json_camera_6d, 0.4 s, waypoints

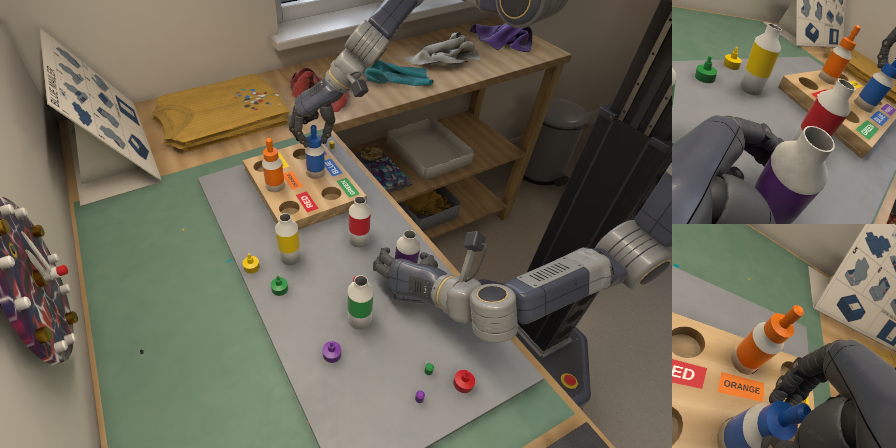R -50 -192 1024, 0 70 72, -99 8 -8, 24, tips 14 26 124, 23 65 125, 7 66 125, -11 43 55, -22 42 51. L 136 64 884, 5 -26 96, 100 2 -5, 58, tips 15 -11 124, 24 -84 125, 6 -83 126, -10 -40 66, -22 -39 60. Base. Camera 731, -1 -70 -71
{"right": {"position": [-0.050, -0.192, 1.024], "rotation": [0.110, 0.712, -0.693, -0.994, 0.079, -0.076], "gripper": 0.024, "thumb": [0.014, 0.026, 0.124], "index": [0.023, 0.065, 0.125], "middle": [0.007, 0.066, 0.125], "ring": [-0.011, 0.043, 0.055], "little": [-0.022, 0.042, 0.051]}, "left": {"position": [0.136, 0.064, 0.884], "rotation": [0.009, -0.966, -0.259, 0.999, 0.022, -0.048], "gripper": 0.058, "thumb": [0.015, -0.011, 0.124], "index": [0.024, -0.084, 0.125], "middle": [0.006, -0.083, 0.126], "ring": [-0.010, -0.040, 0.066], "little": [-0.022, -0.039, 0.060]}, "base": [0.000, 0.000, 0.000]}

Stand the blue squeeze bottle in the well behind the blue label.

{"right": {"position": [-0.050, -0.191, 1.024], "rotation": [0.110, 0.712, -0.693, -0.994, 0.080, -0.075], "gripper": 0.031, "thumb": [0.014, 0.022, 0.124], "index": [0.023, 0.069, 0.125], "middle": [0.006, 0.071, 0.125], "ring": [-0.011, 0.044, 0.055], "little": [-0.022, 0.042, 0.051]}, "left": {"position": [0.135, 0.062, 0.886], "rotation": [0.009, -0.966, -0.260, 0.999, 0.022, -0.048], "gripper": 0.042, "thumb": [0.015, -0.019, 0.124], "index": [0.024, -0.074, 0.125], "middle": [0.006, -0.074, 0.126], "ring": [-0.010, -0.040, 0.066], "little": [-0.022, -0.039, 0.060]}, "base": [0.000, 0.000, 0.000]}
